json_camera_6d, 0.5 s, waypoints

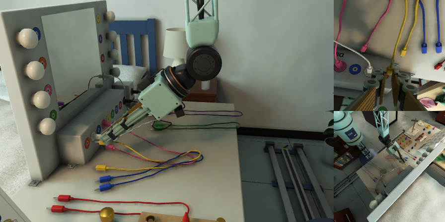R -164 69 792, -75 58 32, -8 40 -91, 12. Camera 479, -2 -91 -41
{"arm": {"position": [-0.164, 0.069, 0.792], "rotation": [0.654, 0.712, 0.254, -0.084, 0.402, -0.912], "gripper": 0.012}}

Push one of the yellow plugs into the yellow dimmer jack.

{"arm": {"position": [-0.117, -0.003, 0.832], "rotation": [0.652, 0.724, 0.226, -0.137, 0.406, -0.903], "gripper": 0.000}}
